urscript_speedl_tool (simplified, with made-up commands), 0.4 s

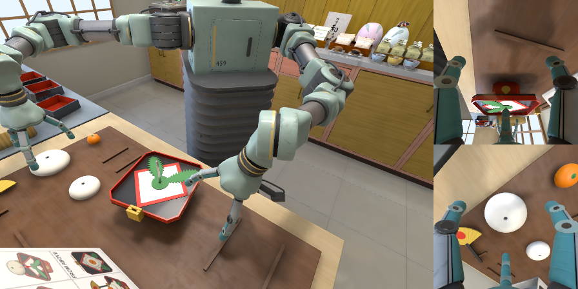R -497 431 485, 0 100 -1, 98 0 -18, 142, tips 0 -81 147, 70 40 146, -70 41 146. L 26 425 313, -35 93 13, 14 19 -97, 142, tips 0 82 147, 71 -41 147, -71 -41 147. Base. Camera 515, 3 63 78, 100 -5 0

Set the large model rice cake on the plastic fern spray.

right: speedl(in_tool([0.002, 0.000, 0.057, -0.01, 0.02, 0.02]), a=5)
right: rq_move(13)
right: set_thumb([0.000, 0.013, 0.000])
right: set_index([-0.013, -0.008, 0.000])
right: set_middle([0.011, -0.008, 0.000])
left: speedl(in_tool([0.000, 0.000, 0.000, 0.00, 0.00, 0.00]), a=5)
left: rq_move(0)
left: set_thumb([0.000, 0.000, 0.000])
left: set_index([0.000, 0.000, 0.000])
left: set_middle([0.000, 0.000, 0.000])
set_base([0.000, 0.000, 0.000])
